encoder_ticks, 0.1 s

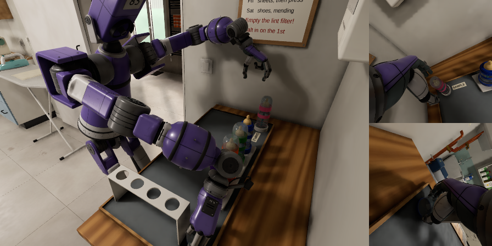R joints 103 10 -122 35 81 -91 97, 588 -260 921, -33 -9 -94, 26 -97 0, 50, tips 16 16 124, 24 81 125, 6 80 125, -10 41 63. L joints 139 71 -108 100 78 -70 40, 527 374 1175, 0 0 -100, -98 -18 0, 66, tips 15 -7 124, 24 -87 125, 6 -87 126, -10 -41 66. Torso joints 487. Base. Camera 733 -527 1477, -47 71 -53, 84 54 -2
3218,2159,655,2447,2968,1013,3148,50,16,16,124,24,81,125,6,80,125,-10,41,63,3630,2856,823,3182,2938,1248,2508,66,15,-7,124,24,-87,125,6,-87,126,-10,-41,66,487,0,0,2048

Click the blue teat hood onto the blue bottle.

3253,2183,663,2504,2965,992,3159,34,17,44,117,23,65,123,6,65,121,-10,41,61,3630,2856,823,3182,2938,1248,2508,65,15,-7,124,24,-87,125,6,-87,126,-10,-41,66,487,0,0,2048
